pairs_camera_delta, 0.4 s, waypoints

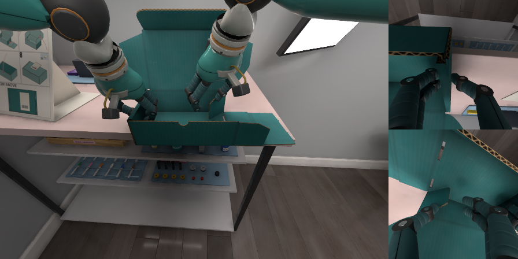R 33 -73 378, -14 45 88, -88 36 -32, 43, tips 0 -35 145, 12 25 146, -12 25 147. L -143 -37 387, 0 45 89, -100 -3 1, 3, tips 0 2 143, 12 -19 143, -12 -18 146. Base. Head 0 38. Camera 1047, 0 -79 -62

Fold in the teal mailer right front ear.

R: position x=+7 y=-13 z=-19 rotation rx=-0.2 ry=+0.0 rz=+0.0 grip=-1 thumb thumb_x=+0 thumb_y=+2 thumb_z=+0 index index_x=+0 index_y=+0 index_z=+0 middle middle_x=+0 middle_y=+0 middle_z=+0 | L: position x=-1 y=+7 z=+5 rotation rx=-0.6 ry=-0.4 rz=+0.1 grip=-3 thumb thumb_x=+0 thumb_y=-19 thumb_z=-12 index index_x=+0 index_y=+8 index_z=-3 middle middle_x=+0 middle_y=+25 middle_z=-10
